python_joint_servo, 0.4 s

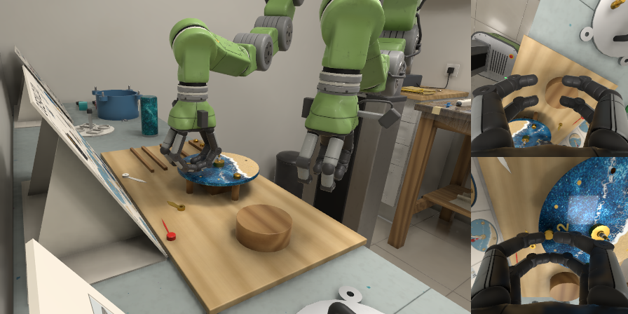R joints -31 31 29 40 139 122 -10, 562 98 76, 1 2 -100, -100 1 -1, 10, tips 18 -13 131, 18 13 131, -18 6 131, -18 -6 130. L joints 23 -20 77 56 62 -150 -117, 451 352 127, 0 0 -100, 91 42 0, 33, tips 18 25 131, 18 -25 131, -18 -25 130, -18 24 131. Torso joints 724. Base. Camera 851 661 340, -54 -76 -35, -83 56 6
right.servo_j([-0.544, 0.548, 0.499, 0.691, 2.425, 2.124, -0.174])
right.gripper.move(0.010)
right.move_thumb(0.018, -0.013, 0.131)
right.move_index(0.018, 0.013, 0.131)
right.move_middle(-0.018, 0.006, 0.131)
right.move_ring(-0.018, -0.006, 0.130)
left.servo_j([0.395, -0.343, 1.347, 0.974, 1.075, -2.611, -2.035])
left.gripper.move(0.033)
left.move_thumb(0.018, 0.025, 0.131)
left.move_index(0.018, -0.025, 0.131)
left.move_middle(-0.018, -0.025, 0.130)
left.move_ring(-0.018, 0.024, 0.131)
torso.move(0.724)
base.move(0.000, 0.000, 0.000)

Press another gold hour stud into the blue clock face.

right.servo_j([-0.543, 0.555, 0.484, 0.688, 2.434, 2.108, -0.165])
right.gripper.move(0.000)
right.move_thumb(0.018, -0.009, 0.128)
right.move_index(0.018, 0.005, 0.127)
right.move_middle(-0.018, -0.001, 0.127)
right.move_ring(-0.018, 0.001, 0.127)
left.move_middle(-0.018, -0.025, 0.131)
left.move_ring(-0.018, 0.025, 0.131)
